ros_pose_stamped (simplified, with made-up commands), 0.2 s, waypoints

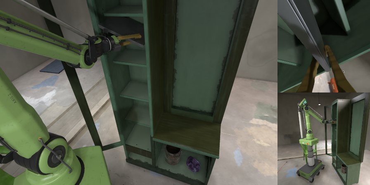R 428 -545 1309, 26 -96 -11, -39 -20 90, 3. Camera -437 -227 1639, 75 -25 -61, -38 -92 -9
pose: {position: {x: 0.4277, y: -0.5453, z: 1.3089}, orientation: {x: 0.741, y: -0.065, z: 0.231, w: 0.627}}
gripper: {position: 0.0029}

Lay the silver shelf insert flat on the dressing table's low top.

pose: {position: {x: 0.4002, y: -0.5179, z: 1.3098}, orientation: {x: 0.740, y: -0.070, z: 0.237, w: 0.625}}
gripper: {position: 0.0000}
